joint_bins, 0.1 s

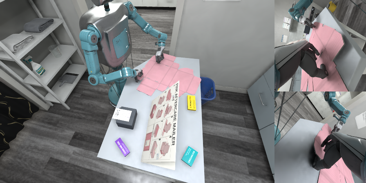R joints 10 25 -14 117 63 -82 -64, 377 -133 4, 21 14 -97, -2 99 13, 24, tips 16 20 107, 17 74 108, 6 44 75. L joints 24 37 -30 107 69 -61 -70, 454 138 4, 41 -12 -90, 6 99 -11, 24, tips 16 -20 106, 17 -74 108, 6 -43 74. Torso joints 331. Base. Camera 786 -758 833, -35 48 -81, 86 50 -8

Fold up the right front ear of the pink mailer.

135 126 121 131 121 121 138 63 128 128 128 128 128 128 128 128 128 128 128 128 128 128 128 128 65 128 128 128 128 128 128 128 128 128 128 128 128 128
